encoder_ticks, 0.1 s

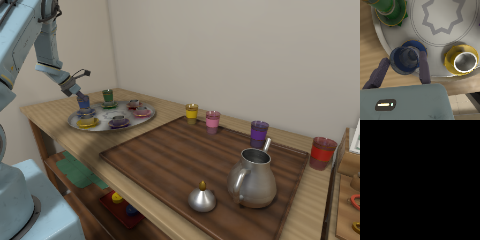R joints -40 47 27 92 -88 62 -83, 471 463 94, 56 -6 -83, -11 -99 0, 68. Torso joints 485. Base. Camera 104 -438 346, 70 60 -39, 65 -76 0
1587,2587,2354,3092,1044,2757,1103,68,485,0,0,2048

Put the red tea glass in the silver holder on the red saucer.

1595,2557,2362,3089,1071,2774,1061,68,485,0,0,2048
